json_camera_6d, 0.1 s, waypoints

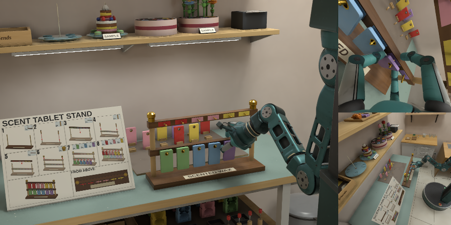R 224 107 1568, -26 25 93, 72 -59 36, 44, tips 0 -34 152, 21 12 150, -29 17 152. Base. Camera 667, -3 -96 -28
{"arm": {"position": [0.224, 0.107, 1.568], "rotation": [-0.636, -0.771, 0.023, 0.725, -0.587, 0.361], "gripper": 0.044, "thumb": [0.000, -0.034, 0.152], "index": [0.021, 0.012, 0.150], "middle": [-0.029, 0.017, 0.152]}, "base": [0.000, 0.000, 0.000]}

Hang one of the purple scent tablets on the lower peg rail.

{"arm": {"position": [0.224, 0.107, 1.567], "rotation": [-0.636, -0.771, 0.023, 0.724, -0.587, 0.361], "gripper": 0.030, "thumb": [0.000, -0.027, 0.150], "index": [0.021, 0.011, 0.149], "middle": [-0.020, 0.012, 0.149]}, "base": [0.000, 0.000, -0.001]}
